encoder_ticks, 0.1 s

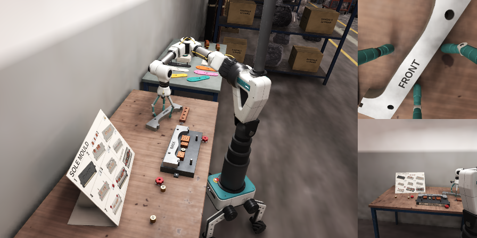R joints 118 76 -122 117 -90 79 -88, 413 -324 21, 0 0 -100, 62 -79 0, 91, tips 0 -52 199, 45 26 200, -45 26 199. Torso joints 284. Base. Camera 876 994 900, -34 -77 -55, -93 36 7
3389,2911,665,3384,1023,2949,1048,91,0,-52,199,45,26,200,-45,26,199,284,0,0,2048

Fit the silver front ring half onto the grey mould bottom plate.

3389,2912,665,3385,1023,2949,1048,86,0,-45,199,41,24,200,-41,24,199,284,0,0,2048
